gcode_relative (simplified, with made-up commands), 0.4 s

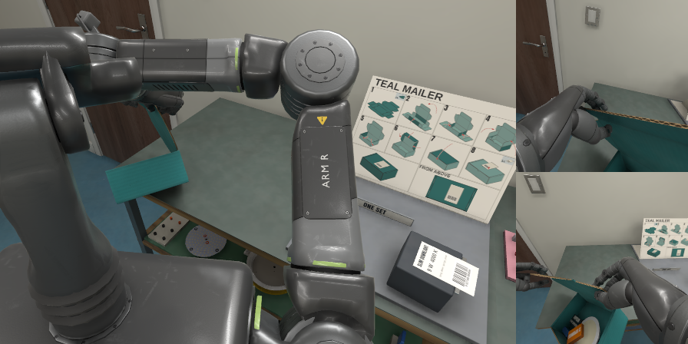R 495 106 1117, 43 38 -82, 68 -73 2, 0, tips 15 38 124, 27 49 125, 1 52 124, -10 42 56, -22 41 51. L 661 233 1042, 10 -74 -66, -99 -3 -12, 28, tips 15 -25 124, 24 -68 126, 6 -68 126, -10 -40 66, -22 -39 59. Base. Camera -83 -154 1441, 76 5 -65, 8 -100 3

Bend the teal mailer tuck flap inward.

T1 M100 (ring) -0.5 1.2 -0.9
T1 M100 (little) -0.3 1.0 0.1
T2 G91 G1 X-2.6 Y4.5 Z5.9 A2.5 B-11.2 C-11.9 S27.6
T2 M100 (ring) 0.6 0.3 0.9
